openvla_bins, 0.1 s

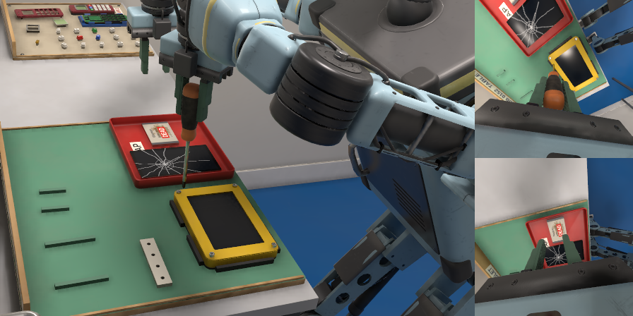R -168 -188 1326, -11 84 53, 93 -11 36, 34. L -75 -80 1070, -12 84 53, 88 34 -34, 29. Base. Camera 708, 13 -85 -52

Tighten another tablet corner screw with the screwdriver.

128 128 128 128 128 128 79 131 133 120 133 92 106 0 128 128 128
